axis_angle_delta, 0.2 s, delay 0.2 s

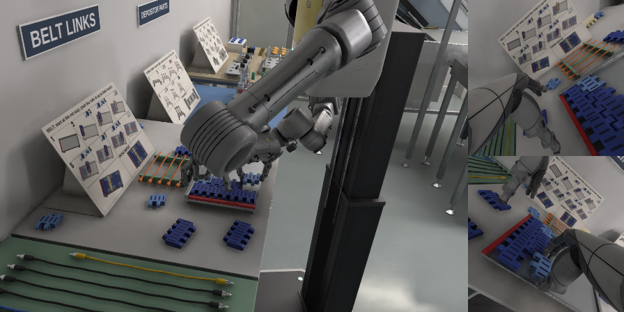R 221 -18 68, 4 -1 -100, 96 -27 5, 45, tips 14 20 134, 26 81 135, 7 81 136, -11 46 60. L 370 95 115, 0 -1 -100, -96 28 -1, 104, tips 9 10 133, 26 -112 135, 6 -113 136, -11 -44 71. Base. Camera 429 1035 729, -12 -87 -48, -99 10 6

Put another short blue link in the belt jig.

right position: 0.0 0.2 -0.3; rotation: -0.53 0.66 -0.53 0.9; gripper: 3.0; thumb: 0.0 1.2 -0.2; index: -0.1 -0.6 -0.1; middle: 0.0 -0.6 -0.2; ring: 0.0 -0.1 0.1
left position: 0.0 0.0 0.0; gripper: 10.3; thumb: 0.0 0.0 0.0; index: 0.0 0.0 0.0; middle: 0.0 0.0 0.0; ring: 0.0 0.0 0.0
base: 0.0 0.0 0.0
